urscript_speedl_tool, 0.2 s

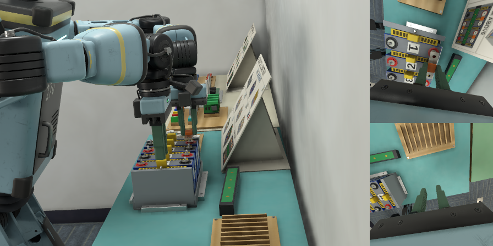R -81 364 1143, 0 100 -2, -9 -2 -100, 24. L -26 427 1504, 0 100 0, 100 0 -8, 20. Base. Camera 572, -2 26 97, 100 9 0

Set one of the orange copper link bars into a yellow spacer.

speedl(in_tool([0.000, 0.000, 0.000, 0.00, 0.00, 0.00]), a=5) # right
rq_move(199) # right
speedl(in_tool([-0.002, -0.001, 0.010, 0.00, 0.00, 0.00]), a=5) # left
rq_move(218) # left
set_base([0.000, 0.000, 0.00])
